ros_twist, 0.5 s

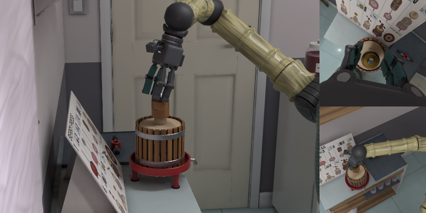R 681 -233 280, 32 0 -95, -1 -100 0, 60. Camera 1325 1150 685, -41 -87 -28, -90 43 1

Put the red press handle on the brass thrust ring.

twist: {linear: {x: 0.003, y: -0.031, z: 0.035}, angular: {x: -0.03, y: 0.05, z: 0.21}}
gripper: {position: 0.060}
